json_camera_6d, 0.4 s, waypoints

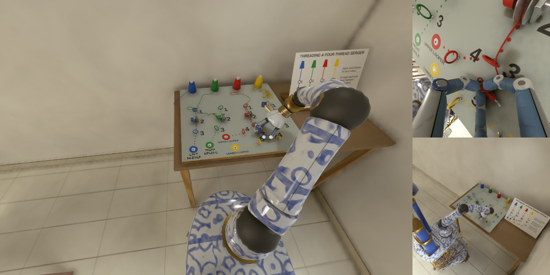R 265 -22 761, -52 58 63, 84 23 49, 9, tips 0 -12 132, 12 5 132, -11 5 132. Base. Head -6 51. Camera 1366, 0 -62 -78
{"arm": {"position": [0.265, -0.022, 0.761], "rotation": [-0.139, -0.780, 0.610, 0.842, 0.231, 0.487], "gripper": 0.009, "thumb": [0.000, -0.012, 0.132], "index": [0.012, 0.005, 0.132], "middle": [-0.011, 0.005, 0.132]}, "base": [0.000, 0.000, 0.000], "head": [-0.113, 0.897]}

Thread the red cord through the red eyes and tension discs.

{"arm": {"position": [0.265, -0.022, 0.761], "rotation": [-0.139, -0.780, 0.610, 0.842, 0.232, 0.488], "gripper": 0.015, "thumb": [0.000, -0.015, 0.133], "index": [0.013, 0.007, 0.133], "middle": [-0.013, 0.008, 0.133]}, "base": [0.000, 0.000, 0.000], "head": [-0.111, 0.897]}
